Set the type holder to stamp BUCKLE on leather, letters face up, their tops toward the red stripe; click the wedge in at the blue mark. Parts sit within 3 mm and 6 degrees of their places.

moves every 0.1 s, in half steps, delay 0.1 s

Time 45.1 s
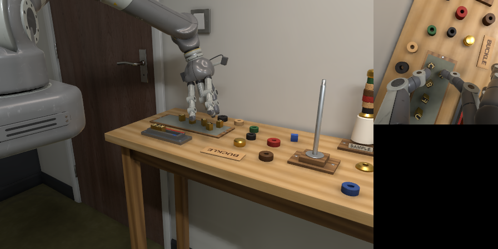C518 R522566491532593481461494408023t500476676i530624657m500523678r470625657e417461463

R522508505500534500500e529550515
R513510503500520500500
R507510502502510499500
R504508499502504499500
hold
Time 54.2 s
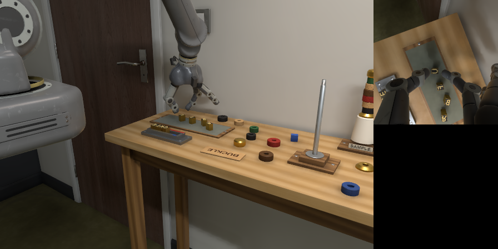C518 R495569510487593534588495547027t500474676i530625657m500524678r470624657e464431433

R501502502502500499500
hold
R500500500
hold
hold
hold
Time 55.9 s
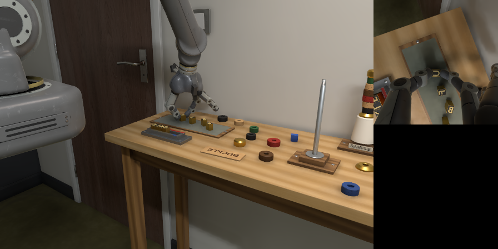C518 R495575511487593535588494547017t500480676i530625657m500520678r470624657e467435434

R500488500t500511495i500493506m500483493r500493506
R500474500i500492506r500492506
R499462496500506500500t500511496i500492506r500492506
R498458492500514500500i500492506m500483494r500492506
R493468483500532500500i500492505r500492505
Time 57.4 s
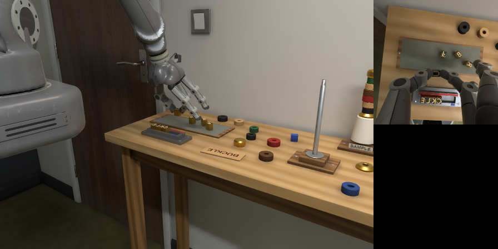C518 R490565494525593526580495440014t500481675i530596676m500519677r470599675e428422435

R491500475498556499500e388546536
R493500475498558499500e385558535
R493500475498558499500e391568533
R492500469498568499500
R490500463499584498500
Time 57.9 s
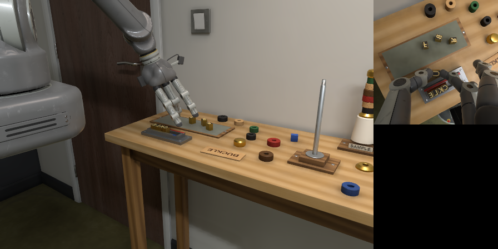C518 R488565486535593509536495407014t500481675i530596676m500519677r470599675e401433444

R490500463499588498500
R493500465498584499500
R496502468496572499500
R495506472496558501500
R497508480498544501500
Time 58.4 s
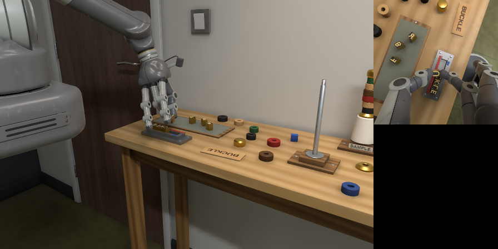C518 R485565476532593482461495408014t500481675i530596676m500519677r470599675e383456452

R500508485498530501500
R499506490498516501500
R501506496500506500500
R499504498500502500500
hold
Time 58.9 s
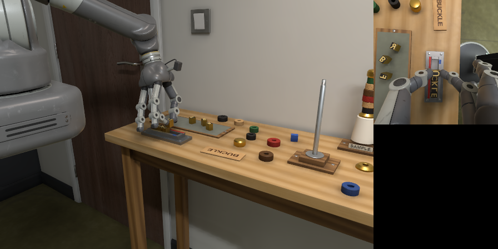C518 R485567473526593474438495421014t500481675i530596676m500519677r470599675e384463455

hold
R500500500
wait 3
R501506502
R501512504500502500500
R501516502
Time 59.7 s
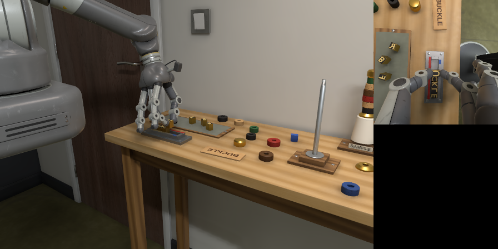C518 R485568473526593473438495421014t500481675i530596676m500519677r470599675e384463455

R500518500
R501516498
R502512499
R498508501
R496506501
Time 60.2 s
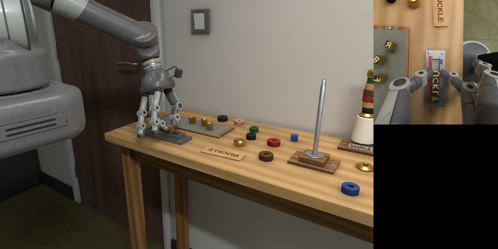C518 R485572473526593473438494422014t500481675i530596676m500519677r470599675e385466456

R497502503
R497500503t500508497i500499501m500487495
R498502501t500503499i500499500m500496499
Rt500499500i500500499m500501500
Rt500498500i500501500m500502500
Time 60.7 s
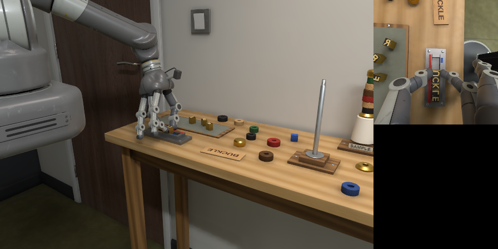C518 R484573473526593473438495422015t500481675i530595676m500519677r470599675e384467456

R500502500t500497500i500501500m500503500
Rm500504500
Rt500498500
Rm500504501
hold
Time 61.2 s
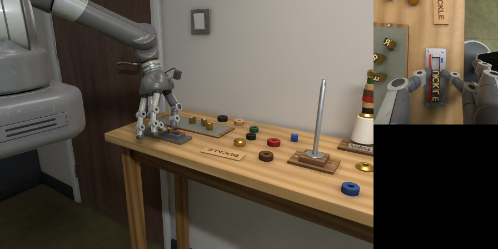C518 R484573473526593473438495422021t500477676i530596676m500522677r470599675e384467456

R500498500t500499500i500529481r500525482
R500488500i500522487m500498500r500521486
R502476499i500516489
R505470503500494500500i500509492r500508493
R515470510500486500500
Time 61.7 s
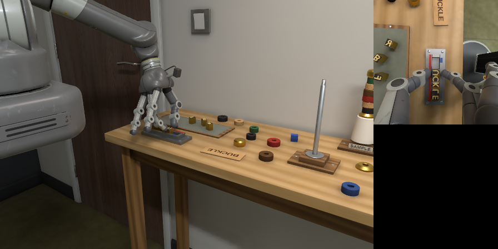C518 R484571473526593473438495422024t500476676i530617663m500523678r470620661e384465456

R539480531500464500500
R565492551501440502500
R579502562501428502500
R581506563500426500500
R578506560502430499500
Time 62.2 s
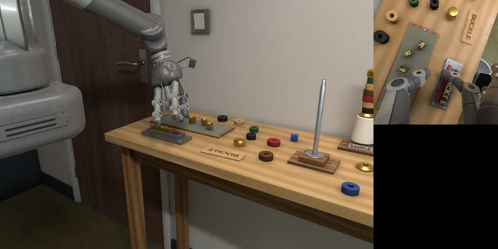C518 R497567484533593485475494403023t500476676i530624657m500522678r470624657e394457457

R570506554504436499500
R549508537504456499500
R526508518504476499500
R508504508
R502502501502498499500
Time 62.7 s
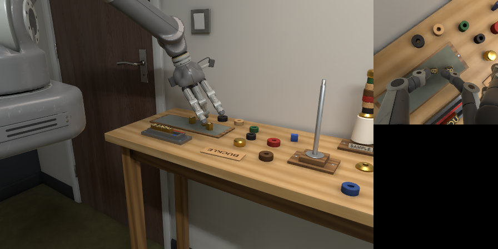C518 R513569496536593503523494403023t500476676i530624657m500522678r470624657e414450457

R500502500
hold
hold
hold
hold
R501508502
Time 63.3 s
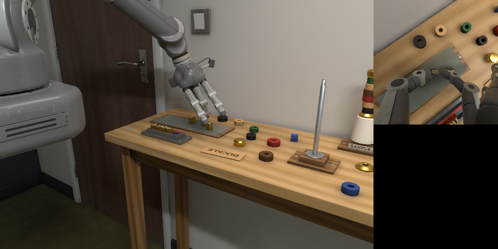C518 R513569497536593504524495403023t500476676i530624657m500522678r470624657e414449457

R501516502500502500500
R500520500
R498520501t500504500m500497500
R500514500t500505500m500496500
R502510499t500505500
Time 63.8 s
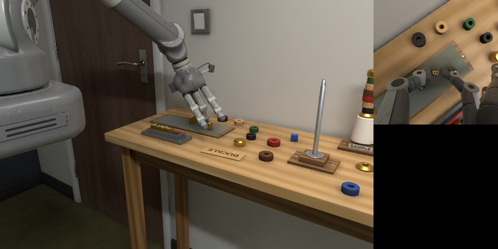C518 R513574497536593504523495403020t500477676i530624657m500521678r470624657e415452459

Rt500505500m500500501
Rt500503498i500499501m500495498r500499501
Rt500507497i500497503m500487495r500495505
Rt500510495i500494505m500481492r500493506
R500498500t500510496i500492506m500483493r500492506
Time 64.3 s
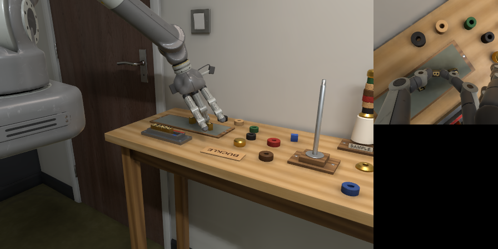C518 R513575497536593504523495403015t500480675i530623658m500519677r470622659e415453459

R500488500i500492506r500492506
R498474499i500492506m500483494r500492506
R491462490500510500500i500492505r500492505
R480456478500522500500i500492505r500492505
R458468457498542501500i500492505r500492505
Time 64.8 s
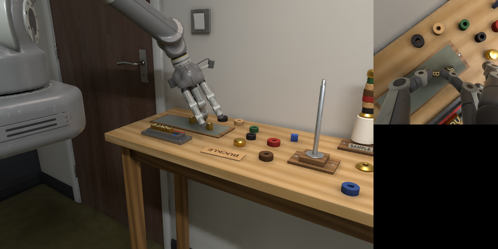C518 R511568495537593502518495402014t500481675i530610667m500519677r470609669e413451458

R440484439498562501500i500493504r500492505
R433496433498570499500i500493504r500492505
R434502431498572499500i500494504
R439506434498566501500i500495503r500497501
R447508442498558501500i500494503r500499500
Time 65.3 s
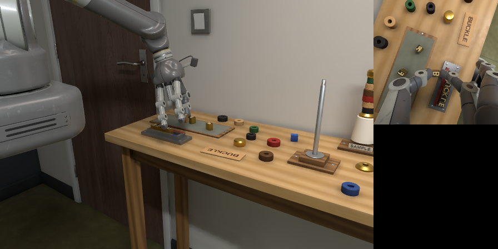C518 R495565478532593481460495408014t500481675i530600673m500518678r470599675e392458456

R464508460498540501500
R482506480498520501500r500497501
R494504491498508501500
R499502496
hold
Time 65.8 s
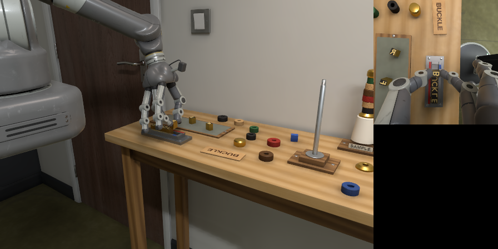C518 R488567470526593474438495422014t500481675i530595676m500518678r470595676e386462455

hold
hold
R500502500
hold
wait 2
R500504500
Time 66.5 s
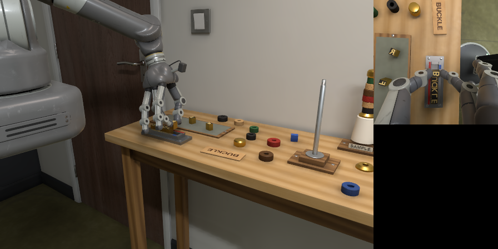C518 R488567470526593473438495422014t500481675i530595676m500518678r470595676e386463456

R502512501
R502516501
R500518500
R499516498
R500512500
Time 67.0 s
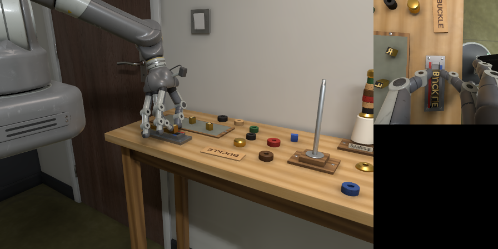C518 R488571470526593473438495422014t500481675i530595676m500518678r470595676e386465457

R499508502
R497504503
R497502503
R497502503t500507498m500487495
Rt500502499m500495498
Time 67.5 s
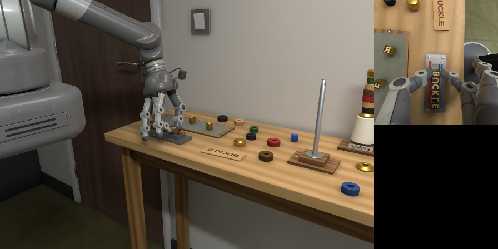C518 R487573471526593473438495422014t500481675i530595676m500519678r470595676e386466457

R498502501t500499500m500501500
Rt500498500m500502500
Rt500497499m500504500
hold
Rt500498500m500504501
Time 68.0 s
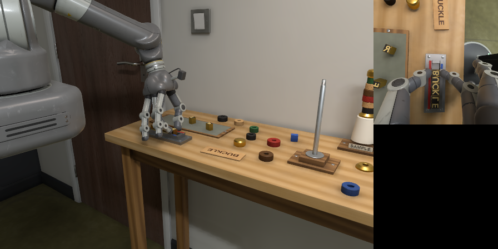C518 R487573471526593473438495422019t500478675i530595676m500520677r470595676e386466457

hold
Rm500504501
hold
R502492499m500504501
R504478499t500499500i500513493m500501500r500513493
R512454497499492502500t500498500i500520489m500499500r500520489
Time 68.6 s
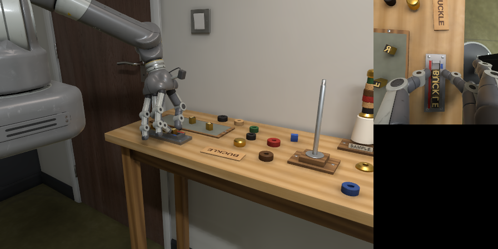C518 R487572471526593473438495422025t500476675i530596676m500525678r470595676e386466457

R530442494497480503500i500520488m500499500r500522486
R570462490497460505500i500516489r500516489
R607490484496444507500i500510492r500511492
R623502482495432505500i500507494r500506495
R620500483497426505500
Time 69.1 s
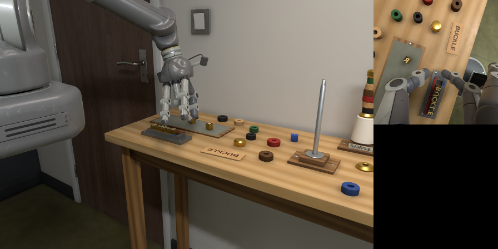C518 R506563469530593480470489405026t500474675i530622660m500524678r470623659e398454456

R604494485499428502500r500503497e623426473
R593490485499434502500i500501499e620428460
R586490488501440502500
R580494489502442501500e611452450
R575498488502444501500e600470455
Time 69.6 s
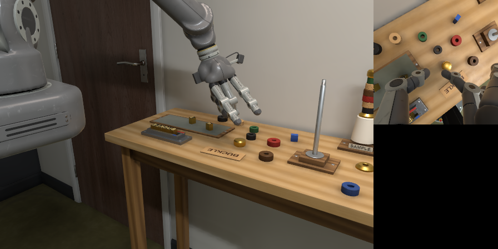C518 R533562465533594499534487407026t500474675i530624657m500524678r470622660e432436449

R575500488502446501500e595486460
R578502490503448503500e594498463
R580506489503448503500e595508467
R580508489503448503500
R588508489503450505500
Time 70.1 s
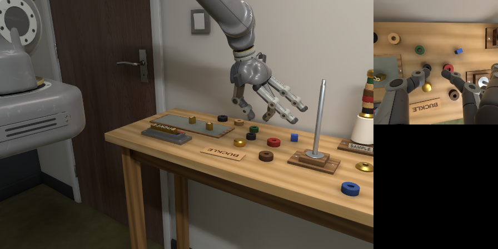C518 R554563462527595515576489436026t500474675i530624657m500524678r470622660e458434439

R598508486504450507500
R596514487503454505500
R580524489503464503500
R556532493501476504500
R531532498
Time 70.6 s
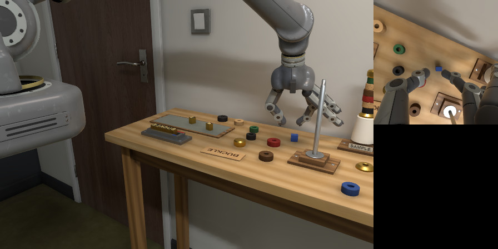C518 R578567459513596524596494472026t500474675i530624657m500524678r470622659e485445428

R511526501
R502514501
hold
R499502498
hold
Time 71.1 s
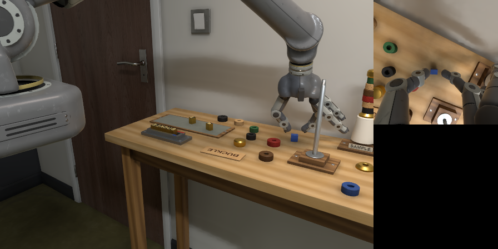C518 R580571459512596525596495474026t500474675i530624657m500524678r470622660e490451427

hold
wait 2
R498506501500502500500
R496512499500504500500
R496518499
R498520499t500503500m500496500r500503497
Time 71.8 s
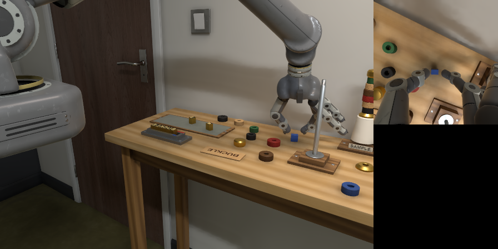C518 R580573459513596525596494472026t500474675i530624657m500524678r470622660e490451427

R499516498t500504500
R500510500m500496500
R501504502t500504500m500496500r500503497
Rt500504500m500496500
R500500500t500499500m500499500
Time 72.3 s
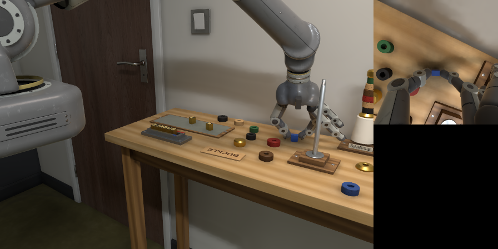C518 R580576459513596525596494472018t500478675i530624657m500520678r470621660e491453427

Rt500501499i500499501m500496498r500503497
Rt500504499i500494505m500492497r500500499
R500490500t500507498i500493506m500489496r500496503
R498478501i500492506r500494505
R492454500500494500500t500508498i500492506r500495504
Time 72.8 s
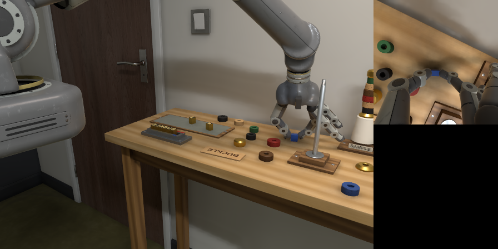C518 R580576459513596525596494472016t500478675i530620661m500517677r470616664e491453427

R480434501500488500500i500492506r500496503
R451422503500478500500i500492505e458434489
R419426505500466500500i500492505r500497502
R395448509500456500500i500492505m500489496
R384474508498452501500i500492505
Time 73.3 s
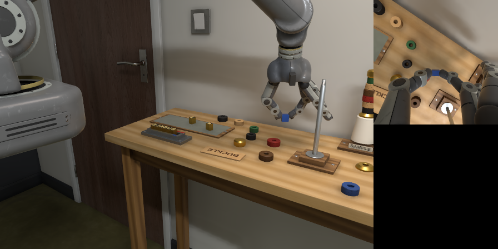C518 R569559460509596527599493489015t500479676i530608669m500518678r470610669e482437424

R378496510498448501500i500492504r500499501
R377510512499446502500i500493504r500498501
R377518512499444502500i500494503r500499500
R379520512499444502500
R379514514499448502500
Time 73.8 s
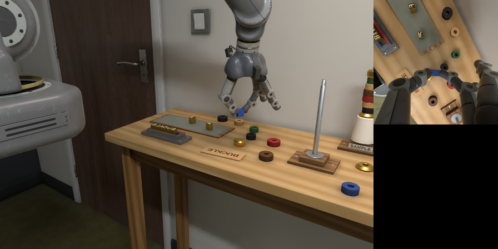C518 R535557463497596528592492538015t500479676i530597675m500518678r470604673e471423417

R379506514499452504500
R379508514499456504500
R387514511499464502500
R409520510499474502500e476494511
R434526507499484502500
